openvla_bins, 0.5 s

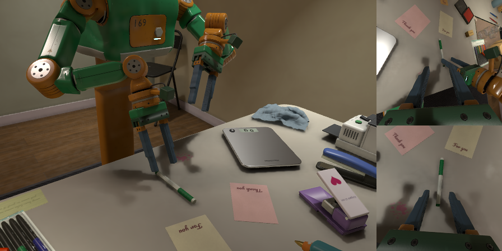R -58 87 668, 27 96 10, -74 27 -62, 44. L 27 -56 708, -21 95 -22, -64 -31 -71, 44. Camera 426, 5 -89 -44

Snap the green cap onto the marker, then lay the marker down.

118 107 130 128 128 128 141 128 128 128 128 128 128 139
